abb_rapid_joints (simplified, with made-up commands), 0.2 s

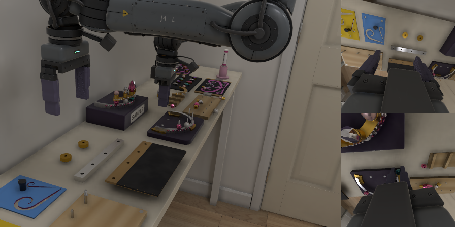R joints 4 15 -30 82 -51 -71 72, 351 -131 870, 1 1 -100, 13 -99 0, 14. L joints -1 0 4 99 -2 -98 -2, 426 269 991, 0 0 -100, 0 -100 0, 94. Torso joints 677. Base. Camera 29 817 1247, 27 -88 -38, -94 -33 8
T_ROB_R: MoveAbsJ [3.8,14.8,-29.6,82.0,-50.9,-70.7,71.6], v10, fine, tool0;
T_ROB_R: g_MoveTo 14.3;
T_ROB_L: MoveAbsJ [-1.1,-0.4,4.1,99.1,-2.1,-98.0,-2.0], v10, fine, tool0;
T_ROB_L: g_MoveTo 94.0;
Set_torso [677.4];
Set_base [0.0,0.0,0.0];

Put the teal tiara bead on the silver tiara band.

T_ROB_R: MoveAbsJ [0.6,14.1,-30.1,90.5,-63.0,-75.9,68.8], v300, fine, tool0;
T_ROB_R: g_MoveTo 0.3;
T_ROB_L: MoveAbsJ [-1.1,-0.4,4.0,99.0,-2.1,-97.9,-2.0], v10, fine, tool0;
